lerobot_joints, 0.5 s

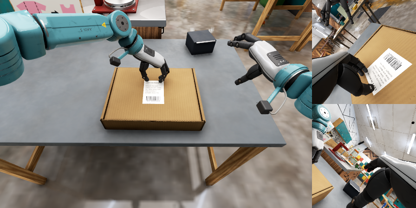R joints 59 75 -60 132 -3 -37 81, 552 -238 201, 67 21 -71, 68 22 70, 96, tips 15 -12 123, 21 106 124, 4 106 125. L joints 105 12 -113 57 -42 49 115, 607 9 86, 8 0 -100, 0 100 0, 36, tips 15 -21 124, 21 -72 125, 4 -72 125. Torso joints 240. Base. Head 0 52. Camera 171 0 487, 62 0 -79, 0 -100 0
{"right_j1.pos": 58.5, "right_j2.pos": 75.2, "right_j3.pos": -60.0, "right_j4.pos": 132.1, "right_j5.pos": -3.0, "right_j6.pos": -37.1, "right_j7.pos": 81.2, "right_grip.pos": 100, "right_thumb_x.pos": 15.3, "right_thumb_y.pos": -11.9, "right_thumb_z.pos": 123.0, "right_index_x.pos": 21.0, "right_index_y.pos": 105.8, "right_index_z.pos": 124.1, "right_middle_x.pos": 4.3, "right_middle_y.pos": 105.9, "right_middle_z.pos": 125.4, "left_j1.pos": 105.0, "left_j2.pos": 11.5, "left_j3.pos": -113.1, "left_j4.pos": 57.0, "left_j5.pos": -41.8, "left_j6.pos": 48.8, "left_j7.pos": 114.9, "left_grip.pos": 37, "left_thumb_x.pos": 15.0, "left_thumb_y.pos": -21.4, "left_thumb_z.pos": 124.4, "left_index_x.pos": 21.2, "left_index_y.pos": -72.1, "left_index_z.pos": 125.4, "left_middle_x.pos": 4.3, "left_middle_y.pos": -72.2, "left_middle_z.pos": 125.4, "t1.pos": 240.4, "forward.pos": 0.0, "left.pos": 0.0, "turn_left.pos": 0.0, "pan.pos": 0.1, "tilt.pos": 52.0}

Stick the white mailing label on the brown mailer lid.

{"right_j1.pos": 58.5, "right_j2.pos": 75.1, "right_j3.pos": -60.0, "right_j4.pos": 131.9, "right_j5.pos": -2.9, "right_j6.pos": -37.0, "right_j7.pos": 81.2, "right_grip.pos": 100, "right_thumb_x.pos": 15.2, "right_thumb_y.pos": -12.3, "right_thumb_z.pos": 123.5, "right_index_x.pos": 20.9, "right_index_y.pos": 105.9, "right_index_z.pos": 124.5, "right_middle_x.pos": 4.4, "right_middle_y.pos": 106.2, "right_middle_z.pos": 125.4, "left_j1.pos": 103.2, "left_j2.pos": 10.3, "left_j3.pos": -112.7, "left_j4.pos": 53.6, "left_j5.pos": -41.6, "left_j6.pos": 49.4, "left_j7.pos": 113.1, "left_grip.pos": 37, "left_thumb_x.pos": 15.0, "left_thumb_y.pos": -22.3, "left_thumb_z.pos": 124.4, "left_index_x.pos": 21.0, "left_index_y.pos": -71.7, "left_index_z.pos": 125.6, "left_middle_x.pos": 4.3, "left_middle_y.pos": -72.1, "left_middle_z.pos": 125.4, "t1.pos": 240.3, "forward.pos": 0.0, "left.pos": 0.0, "turn_left.pos": 0.0, "pan.pos": 0.1, "tilt.pos": 52.0}
